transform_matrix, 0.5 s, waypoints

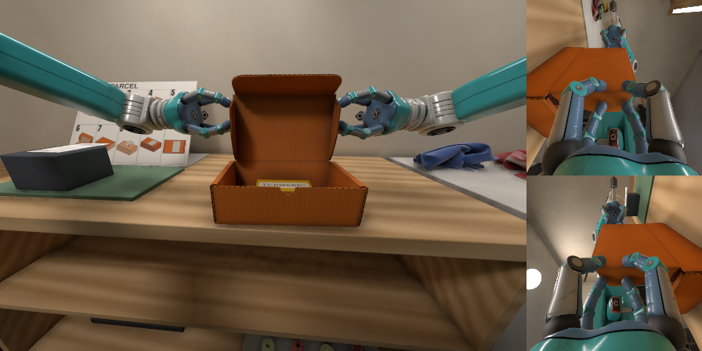R 538 -106 159, -20 98 1, -72 -14 -68, 36, tips 0 -24 123, 24 0 123, 0 25 124, -25 0 124. L 529 107 159, -12 -99 1, 72 -8 69, 35, tips 0 24 123, 23 0 123, 0 -25 123, -25 0 124. Base. Camera 171 8 161, 94 8 -33, 9 -100 0
right matrix: 0.665 -0.719 -0.202 0.538 0.142 -0.145 0.979 -0.106 -0.733 -0.680 0.006 0.159; gripper: 0.036; thumb: 0.000 -0.024 0.123; index: 0.024 0.000 0.123; middle: 0.000 0.025 0.124; ring: -0.025 0.000 0.124
left matrix: 0.686 0.717 -0.123 0.529 -0.091 -0.084 -0.992 0.107 -0.722 0.692 0.008 0.159; gripper: 0.035; thumb: 0.000 0.024 0.123; index: 0.023 0.000 0.123; middle: 0.000 -0.025 0.123; ring: -0.025 0.000 0.124
base: 0.000 0.000 0.000

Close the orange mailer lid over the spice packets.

right matrix: 0.739 -0.559 -0.375 0.524 0.274 -0.260 0.926 -0.099 -0.615 -0.787 -0.039 0.150; thumb: 0.000 -0.025 0.123; index: 0.025 0.000 0.123; ring: -0.026 0.000 0.124
left matrix: 0.767 0.566 -0.301 0.515 -0.214 -0.217 -0.952 0.100 -0.605 0.795 -0.045 0.151; gripper: 0.036; index: 0.024 0.000 0.123; middle: 0.000 -0.026 0.124; ring: -0.024 0.000 0.124
